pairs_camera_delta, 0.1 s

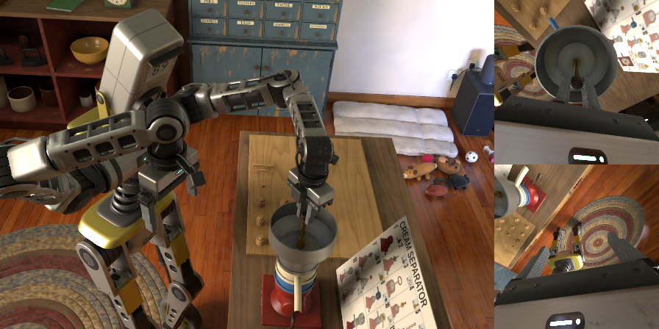R -147 83 969, -4 75 66, -57 52 -63, 110. L 143 125 1207, -4 75 66, 58 55 -60, 21. Base. Camera 2036, 4 -75 -66

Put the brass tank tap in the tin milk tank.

L: position x=+0 y=+4 z=+3 grip=-6 | base forward=+0 left=+0 turn_left=+0.0
